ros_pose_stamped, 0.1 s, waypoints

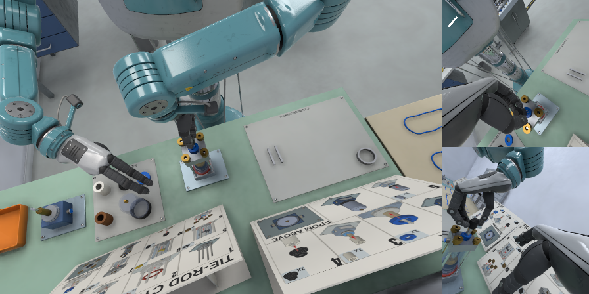R 523 -1 203, 4 47 -88, 44 78 44, 96, tips 15 -12 123, 21 106 124, 4 106 125. L 426 102 202, 33 7 -94, 91 22 34, 17, tips 17 -30 124, 24 -60 125, 6 -63 125. Base. Camera 658 256 669, -42 -15 -90, -14 99 -10
right_pose: {position: {x: 0.5232, y: -0.0007, z: 0.2034}, orientation: {x: -0.226, y: -0.944, z: -0.239, w: 0.035}}
right_gripper: {position: 0.0960}
right_thumb: {thumb_x: 0.0151, thumb_y: -0.0120, thumb_z: 0.1231}
right_index: {index_x: 0.0212, index_y: 0.1057, index_z: 0.1242}
right_middle: {middle_x: 0.0041, middle_y: 0.1062, middle_z: 0.1253}
left_pose: {position: {x: 0.4258, y: 0.1021, z: 0.2017}, orientation: {x: 0.609, y: 0.775, z: 0.131, w: 0.109}}
left_gripper: {position: 0.0165}
left_thumb: {thumb_x: 0.0174, thumb_y: -0.0297, thumb_z: 0.1243}
left_index: {index_x: 0.0236, index_y: -0.0597, index_z: 0.1252}
left_middle: {middle_x: 0.0065, middle_y: -0.0628, middle_z: 0.1251}
base: {forward: 0.0000, left: 0.0000, turn_left: 0.000}

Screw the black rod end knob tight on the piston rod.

right_pose: {position: {x: 0.5241, y: -0.0010, z: 0.2030}, orientation: {x: -0.226, y: -0.944, z: -0.240, w: 0.035}}
right_thumb: {thumb_x: 0.0150, thumb_y: -0.0119, thumb_z: 0.1231}
right_index: {index_x: 0.0212, index_y: 0.1056, index_z: 0.1243}
right_middle: {middle_x: 0.0040, middle_y: 0.1061, middle_z: 0.1253}
left_pose: {position: {x: 0.4275, y: 0.1016, z: 0.2007}, orientation: {x: 0.699, y: 0.694, z: 0.121, w: 0.122}}
left_gripper: {position: 0.0015}
left_thumb: {thumb_x: 0.0165, thumb_y: -0.0555, thumb_z: 0.1143}
left_index: {index_x: 0.0214, index_y: -0.0495, index_z: 0.1218}
left_middle: {middle_x: 0.0060, middle_y: -0.0498, middle_z: 0.1193}
base: {forward: -0.0001, left: -0.0002, turn_left: 0.000}
